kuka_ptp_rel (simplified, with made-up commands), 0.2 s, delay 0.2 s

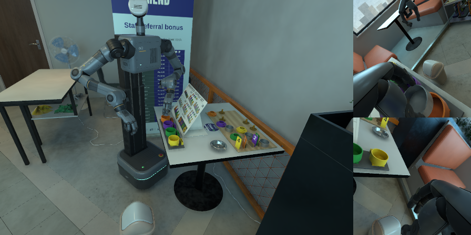R joints -37 47 -2 129 26 -47 18, 374 -369 879, -1 -2 -100, 100 9 -1, 34, tips 17 22 123, 26 72 125, 6 72 124, -13 40 67. L joints 2 45 -64 131 9 -54 19, 310 13 863, 0 0 -100, -55 83 0, 56, tips 17 -10 124, 27 -83 125, 6 -82 124, -14 -43 56. Torso joints 755. Base. Camera 1171 -895 1484, -56 68 -48, 75 66 5

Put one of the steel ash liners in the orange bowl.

R: PTP_REL {A1 -0.10, A2 0.00, A3 0.06, A4 0.05, A5 0.02, A6 0.05, A7 -0.03}
R: GRIP(34.5)
L: PTP_REL {A1 -0.05, A2 -0.18, A3 -0.12, A4 -0.25, A5 -0.22, A6 0.11, A7 0.03}
L: GRIP(41.5)
